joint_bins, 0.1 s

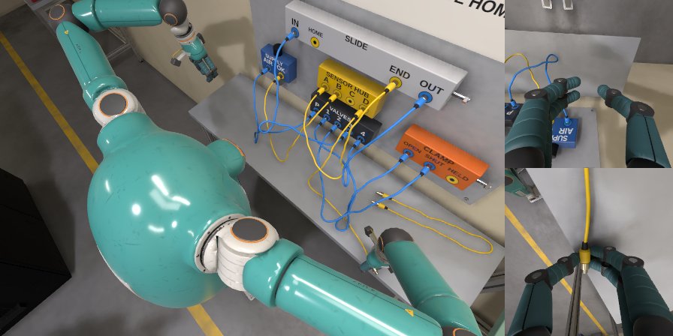R joints 67 96 -100 119 73 -47 66, 300 -435 776, 2 -4 -100, 93 -35 3, 12, tips 0 -20 145, 12 9 145, -12 7 146. L joints 99 104 -76 132 105 -83 -40, 341 329 1057, 13 0 -99, 0 100 0, 25, tips 0 22 145, 12 -20 146, -12 -21 146. Torso joints 477. Base. Camera 11 -368 1675, 26 44 -86, 72 -68 -13

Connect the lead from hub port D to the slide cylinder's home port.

129 128 128 128 129 127 127 0 128 128 128 128 128 128 128 128 128 128 128 128 128 128 128 128 50 128 128 128 128 128 128 128 128 128 128 128 128 128
